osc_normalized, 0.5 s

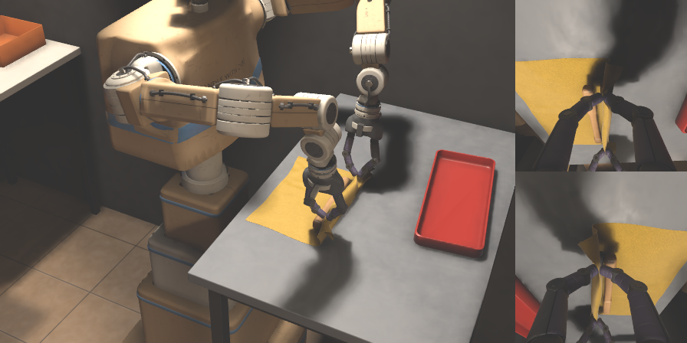R 382 -98 49, 1 21 -98, -100 4 0, 0, tips 0 -11 145, 0 4 144. L 390 95 49, -1 -20 -98, 100 -5 0, 0, tips 0 11 147, 0 -4 148. Base. Camera 763 -1175 984, -37 72 -58, 89 45 -1

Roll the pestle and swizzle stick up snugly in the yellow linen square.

[-0.217, 0.006, -0.046, 0.000, 0.000, 0.000, 1.00, 0.000, 0.007, -0.004, 0.000, 0.000, 0.000, -0.220, 0.010, -0.049, 0.000, 0.000, 0.000, 0.99, 0.000, 0.000, 0.000, 0.000, 0.000, 0.000, 0.000, 0.000, 0.000]
